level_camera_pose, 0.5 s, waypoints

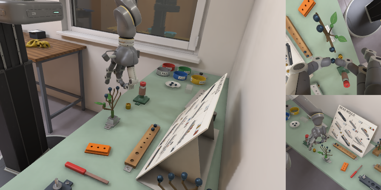R -49 343 724, 0 100 -3, -61 2 79, 9, tips 0 -18 158, 30 94 176, 0 14 160, -30 96 176. Camera 494, 4 46 89, 100 -9 0
R488586431500600497439502579009t500500500i500500500m500500500r500500500

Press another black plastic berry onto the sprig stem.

R484589430500600497439502579000t500503499m500495498r500499500
